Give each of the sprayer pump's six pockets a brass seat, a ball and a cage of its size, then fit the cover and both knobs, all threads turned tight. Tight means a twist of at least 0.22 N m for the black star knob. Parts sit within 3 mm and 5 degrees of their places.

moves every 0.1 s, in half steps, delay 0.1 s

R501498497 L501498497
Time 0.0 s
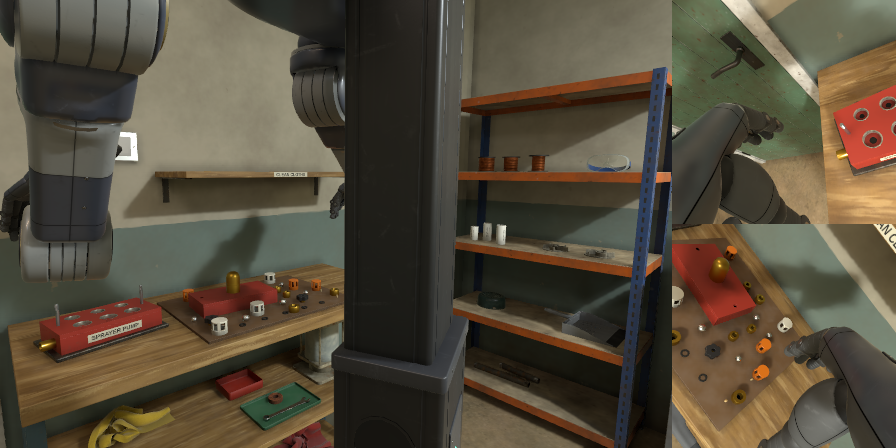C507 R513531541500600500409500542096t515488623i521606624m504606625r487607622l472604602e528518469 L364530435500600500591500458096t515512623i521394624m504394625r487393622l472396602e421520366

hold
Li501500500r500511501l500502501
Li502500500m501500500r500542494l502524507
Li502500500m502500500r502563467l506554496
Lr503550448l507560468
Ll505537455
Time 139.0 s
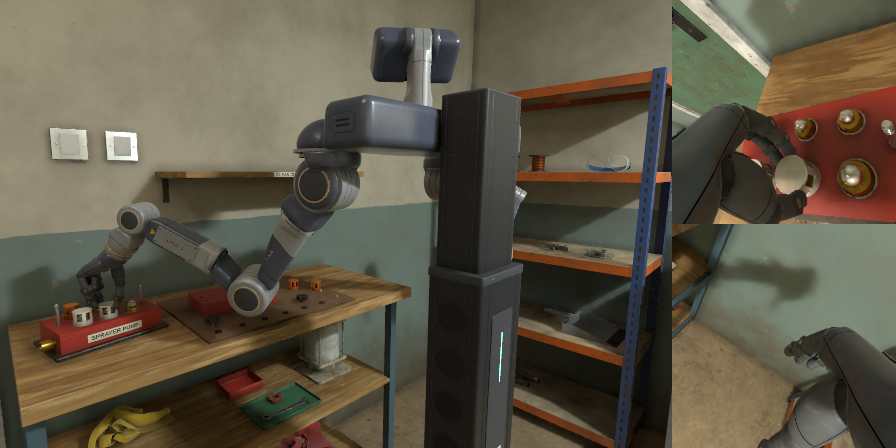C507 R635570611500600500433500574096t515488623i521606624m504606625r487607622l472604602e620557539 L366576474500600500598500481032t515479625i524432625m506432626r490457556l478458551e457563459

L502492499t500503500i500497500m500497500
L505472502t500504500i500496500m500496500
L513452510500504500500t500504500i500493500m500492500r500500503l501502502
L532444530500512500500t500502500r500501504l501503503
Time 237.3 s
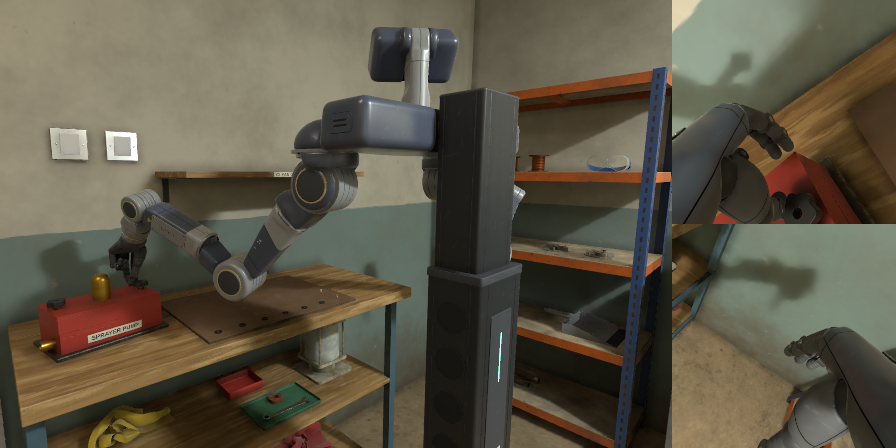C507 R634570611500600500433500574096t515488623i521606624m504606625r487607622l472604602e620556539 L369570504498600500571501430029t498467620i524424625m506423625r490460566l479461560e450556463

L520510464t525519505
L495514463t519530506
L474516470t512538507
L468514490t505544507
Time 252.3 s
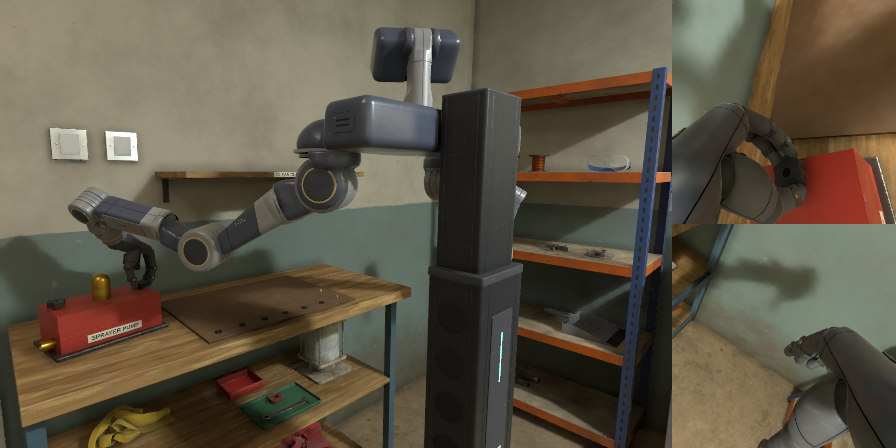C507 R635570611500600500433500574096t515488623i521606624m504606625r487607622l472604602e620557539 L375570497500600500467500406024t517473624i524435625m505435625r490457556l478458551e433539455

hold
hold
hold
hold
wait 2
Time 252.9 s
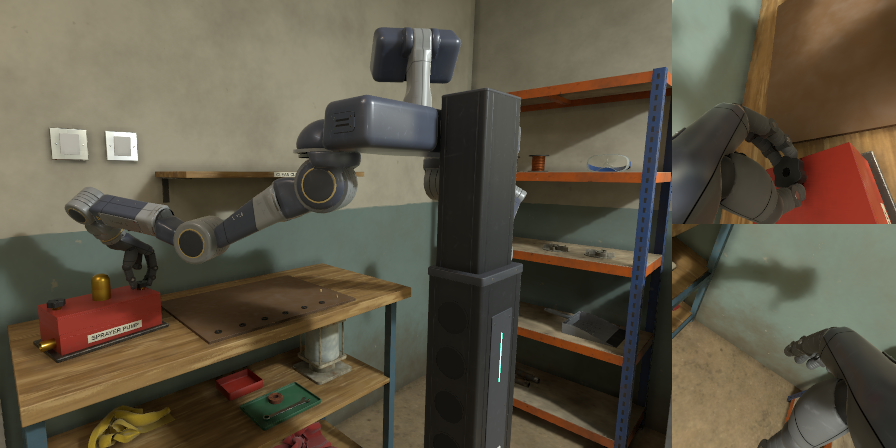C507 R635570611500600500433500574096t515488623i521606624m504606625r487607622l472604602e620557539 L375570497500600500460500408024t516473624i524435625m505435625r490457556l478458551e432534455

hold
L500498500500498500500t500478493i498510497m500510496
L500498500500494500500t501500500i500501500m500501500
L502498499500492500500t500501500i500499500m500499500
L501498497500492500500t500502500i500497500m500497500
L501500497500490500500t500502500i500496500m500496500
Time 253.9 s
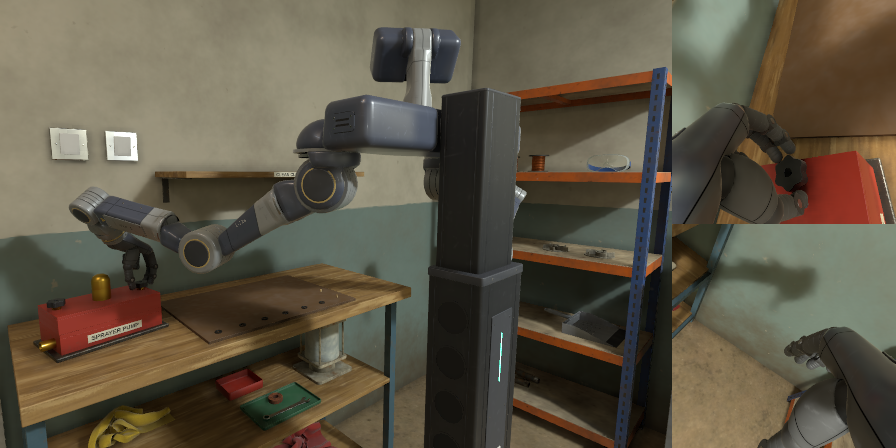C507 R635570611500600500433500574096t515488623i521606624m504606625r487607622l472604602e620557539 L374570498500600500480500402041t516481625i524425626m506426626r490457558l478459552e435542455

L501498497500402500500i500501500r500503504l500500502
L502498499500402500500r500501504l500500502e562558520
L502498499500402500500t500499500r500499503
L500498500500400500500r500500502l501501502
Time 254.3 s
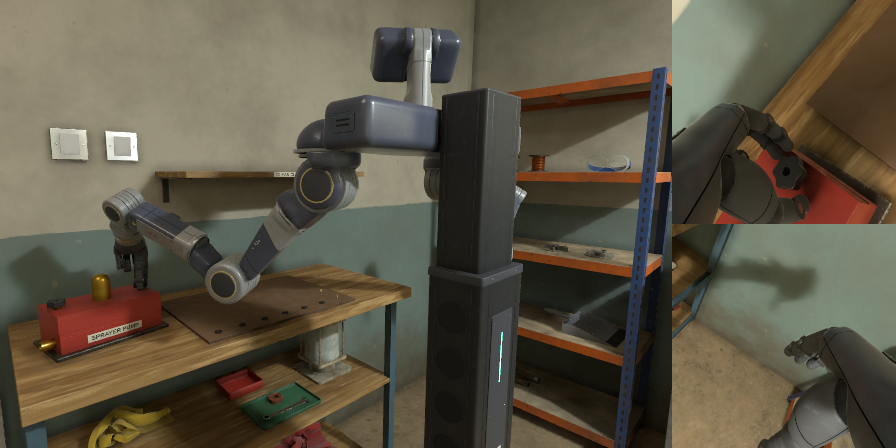C507 R635570611500600500433500574096t515488623i521606624m504606625r487607622l472604602e620557539 L375570497500600500549500413045t515483625i524424626m506424626r490460563l478461557e448557457

L499498498500400500500r500500502l500500502
L499500498500400500500l500500502
L500500500498404501500
L500498500498434501500
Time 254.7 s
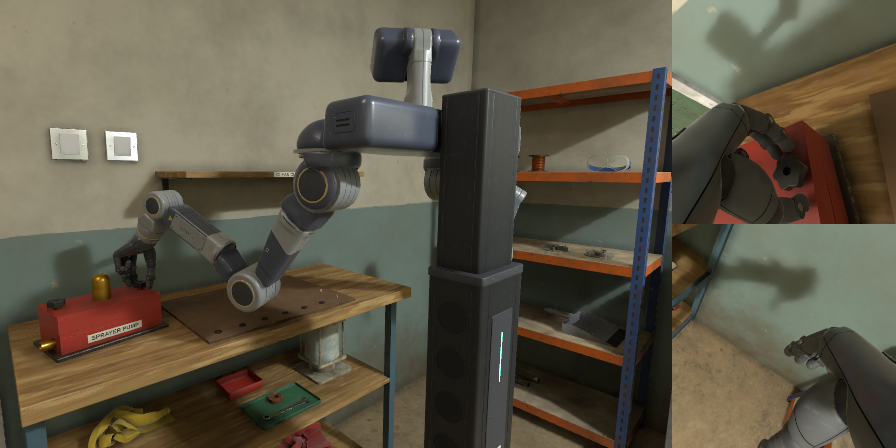C507 R635570611500600500433500574096t515488623i521606624m504606625r487607622l472604602e620557539 L375570497500600500595500470044t515483625i524424626m507424626r490460566l478461559e457562463

hold
L500500496500496500500
hold
L501500497t500497500i500503500m500503500
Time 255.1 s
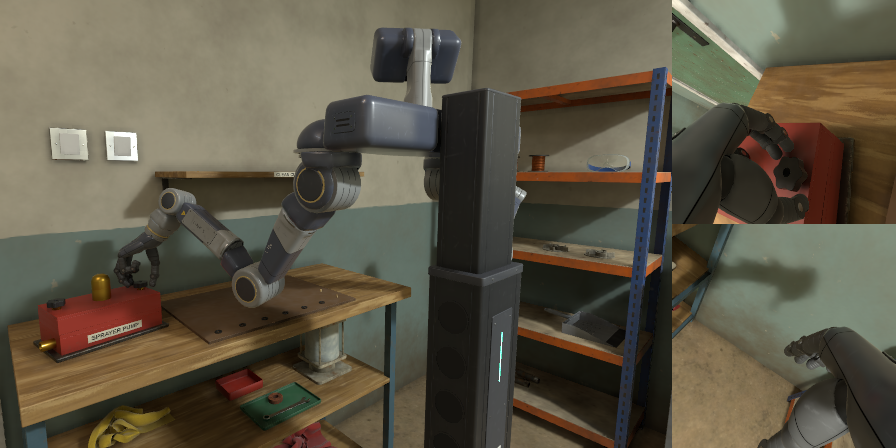C507 R635570611500600500433500574096t515488623i521606624m504606625r487607622l472604602e620557539 L375570498500600500600500498044t515483625i524424626m507424626r490460566l478461560e458562466

Lt500494500i500506500m500506500
Li500506500
Lt500495500i500506500m500506500
Lt500495500i500506500m500506500
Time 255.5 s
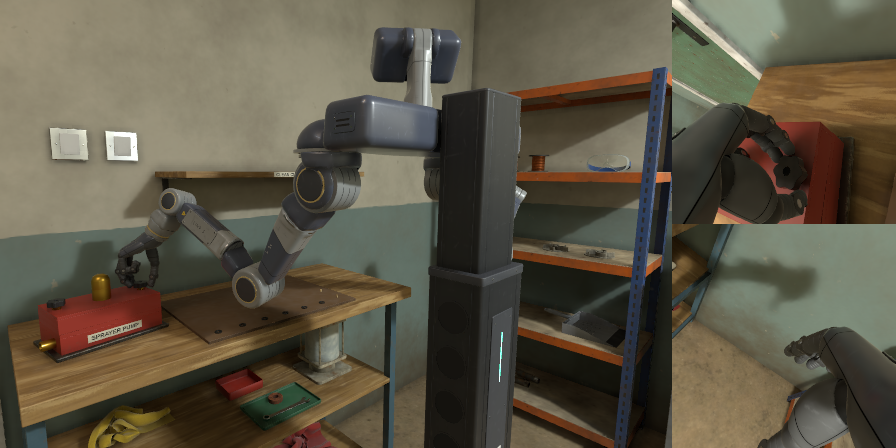C507 R635570611500600500433500574096t515488623i521606624m504606625r487607622l472604602e620557539 L375570498500600500600500498034t515478625i524429626m507429626r490460566l478461560e458562466

Lt500495500i500506500m500506500
Lt500495499i500503499m500503499
Lt501479494i499510497m499510496r500500498l501500498
Lt503464486i498517494m499516492r500500497
Lt504459481i497520492m499520490r500500497l501500497
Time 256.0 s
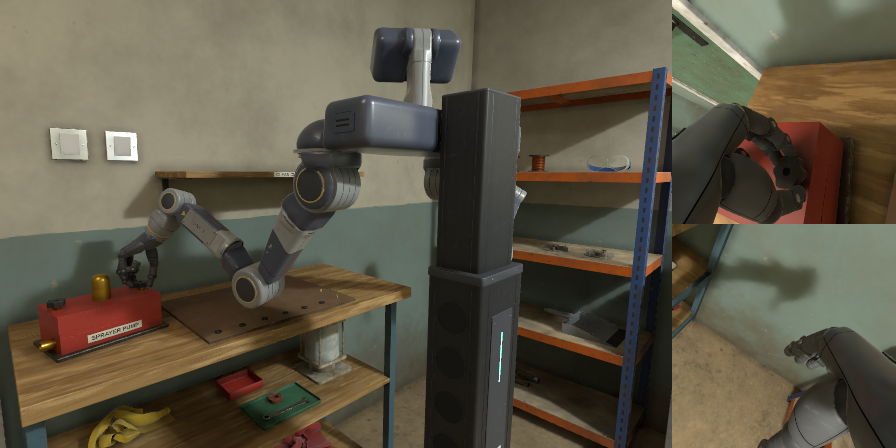C507 R635570611500600500433500574096t515488623i521606624m504606625r487607622l472604602e620557539 L375570498500600500600500498026t516474625i524434625m506433626r490460565l479461559e458562466

Lt503465485i497518494m499518492r500500497
Lt503460481i496521492m499521490r500500497l501500497
Lt503462483i497521493m500520491r500500497
L498498496t502469488i498517495m501517493r500500497l500500498
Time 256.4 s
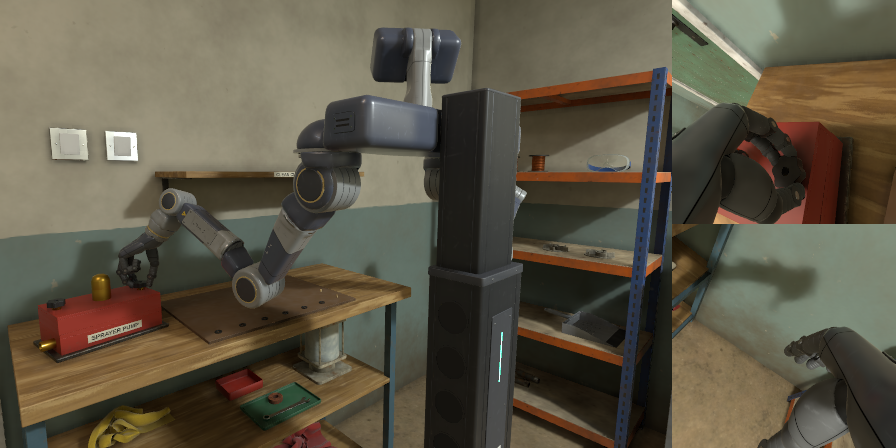C507 R635570611500600500433500574096t515488623i521606624m504606625r487607622l472604602e621557539 L375570498500600500600500498024t516472624i523434625m505433625r490460561l479461556e458562466

Lr500500497l500500498
Lt502467487i497517494l500499498
Lt503463484i496519493m498519492r500499498l500499498
Lt504460481i496521492m498521490
Lr500499499l500499499
L498498496500514500500r499499499l500499499
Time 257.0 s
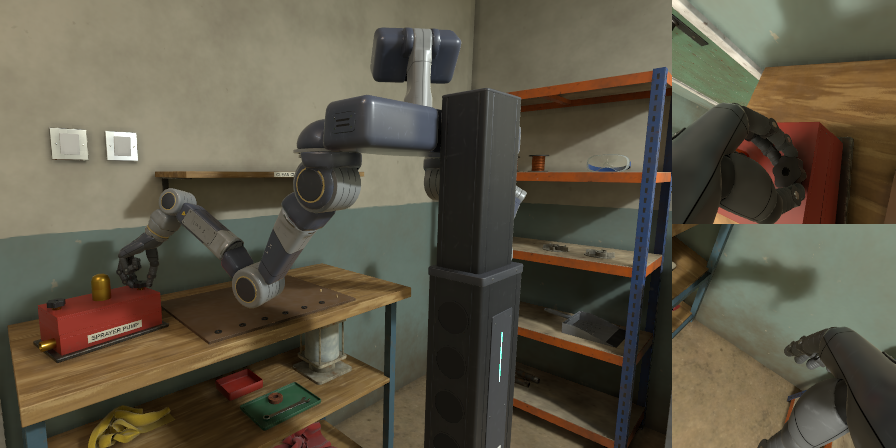C507 R635570611500600500433500574096t515488623i521606624m504606625r487607622l472604602e620557539 L375570498500600500600500498024t515473624i524435625m505434625r490459557l479460552e458562466

L500498496500532500500t503464484i496519493m500519492
L498498496500542500500t503460481i496521492m500521490r500499499l500499499
L498500496500544500500r500499499
L500498496502544499500m500520491r500498499
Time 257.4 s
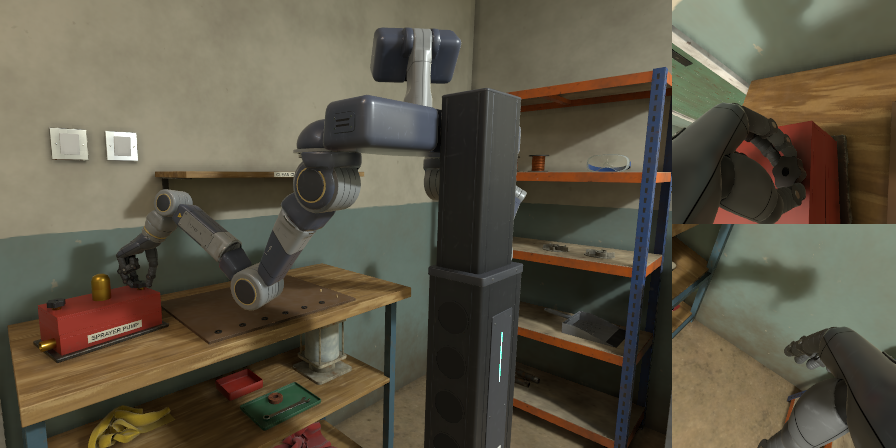C507 R635570611500600500433500574096t515488623i521606624m504606625r487607622l472604602e620557539 L375570498500600499598500479024t517473624i523435625m505434625r490458556l478459551e458562464

L498498496502544499500
L498500496500544500500
L499498498500544500500
L499498498500544500500t498460481
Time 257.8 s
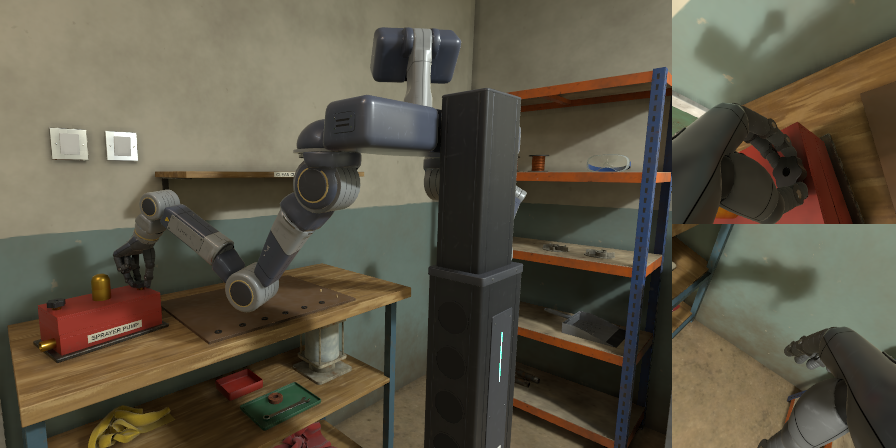C507 R635570611500600500433500574096t515488623i521606624m504606625r487607622l472604602e620557539 L375570498500600500586500449023t519473624i523435625m504435625r490457556l478458551e456562461

L501498497502544499500
L501498497502546499500
L501498497500546500500t495460481
L502498499501544502500
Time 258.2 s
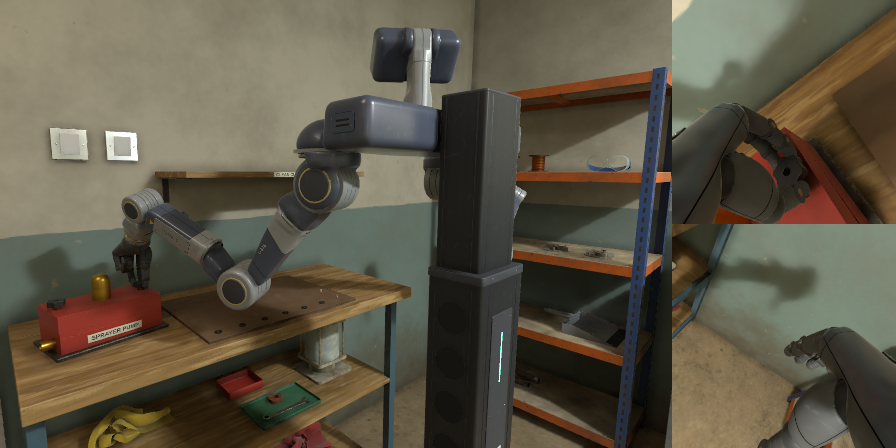C507 R635570611500600500433500574096t515488623i521606624m504606625r487607622l472604602e620557539 L375570497500600500565500424023t521473624i523434626m504436625r490457556l478458551e451559458

L502498499500544500500
L502498499500546500500t491460481m502517492
L502498499500546500500
L504498498500532500500t488460481
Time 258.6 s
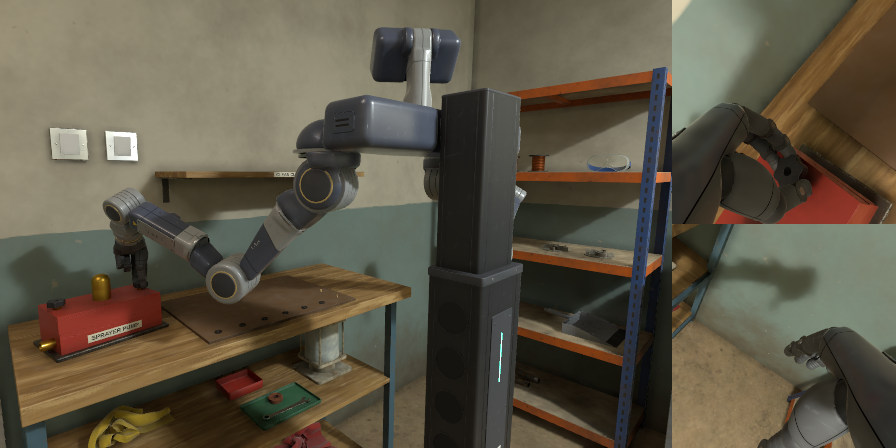C507 R634570611500600500433500574096t515488623i521606624m504606625r487607622l472604602e620557539 L374570497500600500538500408022t524473624i523434626m504437625r490457556l478458551e446555457

hold
L502498499500498500500t485460480m501516492
hold
hold
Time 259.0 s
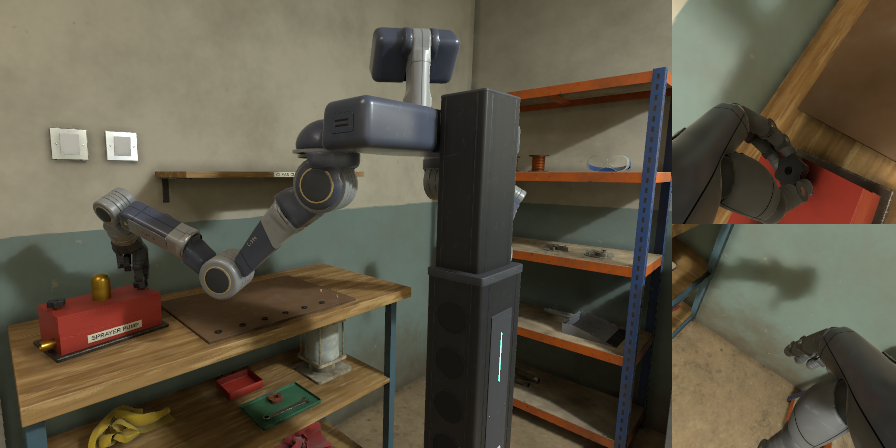C507 R634570611500600500433500574096t515488623i521606624m504606625r487607622l472604602e620557539 L374570497500600500528500404023t524473624i523434626m505437625r490457556l478458551e444553456

L504498498500504500500
hold
L504498498500506500500
L506498500500518500500
L510498502502532499500t493461482m499515493
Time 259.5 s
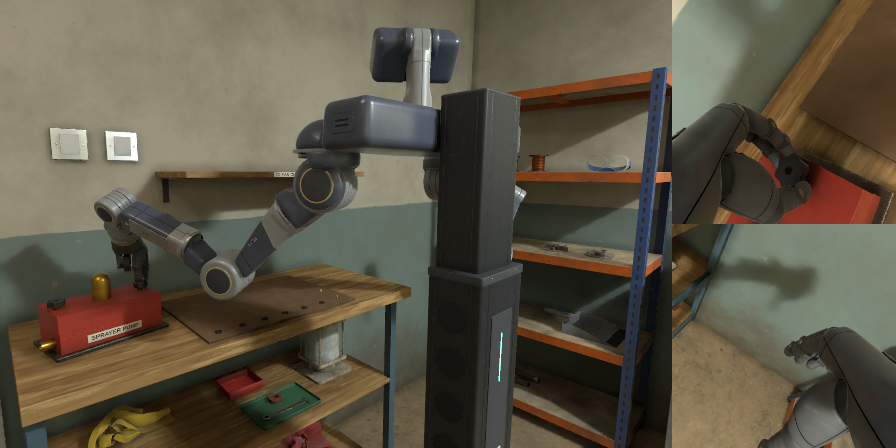C507 R634570611500600500433500574096t515488623i521606624m504606625r487607622l472604602e620557539 L374570497499600500528500404023t516472624i523433626m506436625r490457556l478458551e444553456

L512498502501540497500
L512498502499544498500
L512498502500544500500t498463483i498524491m501515493
L512498502500544500500
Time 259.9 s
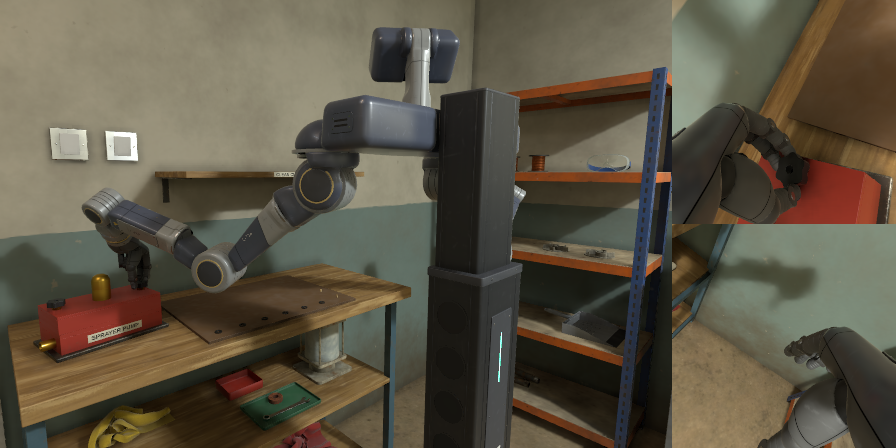C507 R634570611500600500433500574096t515488623i521606624m504606625r487607622l472604602e620557539 L374570497500600500505500400021t512471623i523433626m505438625r490457556l478458551e440548455

L513498501499536498500
L515498500499526498500
L517498499499522498500t494462482m500512494
L517498499499520498500
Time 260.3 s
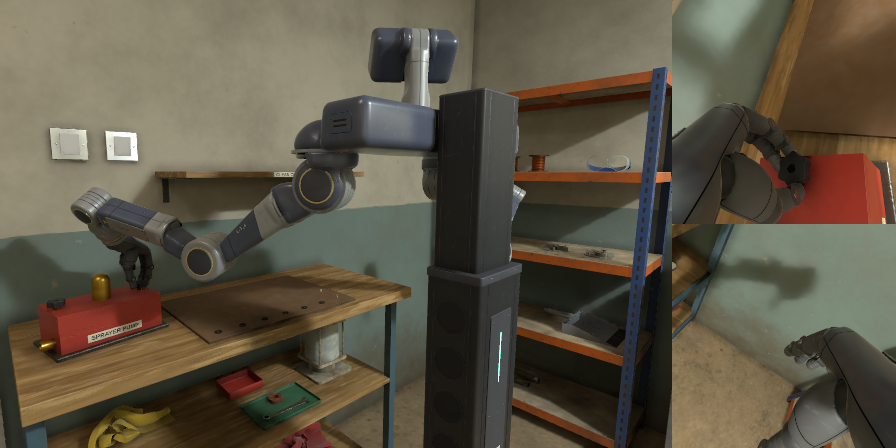C507 R634570611500600500433500574096t515488623i521606624m504606625r487607622l472604602e620557539 L373570498499600501483500401022t516472624i523432626m506439625r490457556l478458551e436543455

L506496498500498500500
hold
L506496500
hold
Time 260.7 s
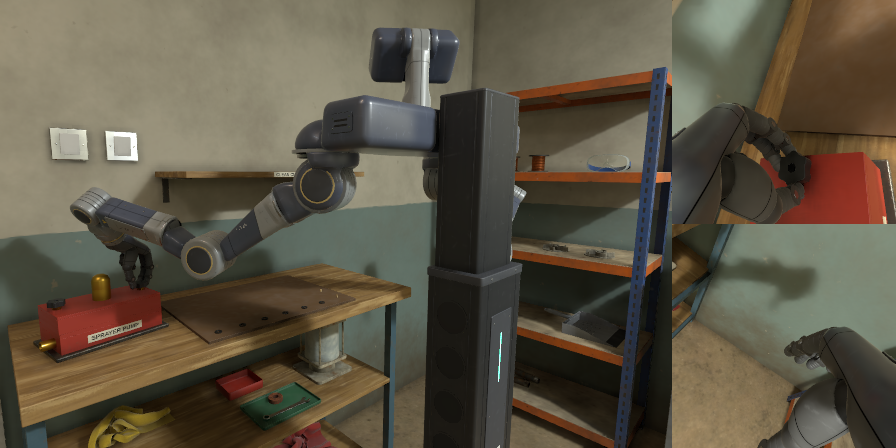C507 R635570611500600500433500574096t515488623i521606624m504606625r487607622l472604602e621557539 L373570497499600501484500401021t516472624i524432626m506439625r490457556l478458551e436543455

hold
L506494500500504500500t498471489i498519493m500509495
Lt497490497i499507498m500503498
Lt500501500i500499500m500499500
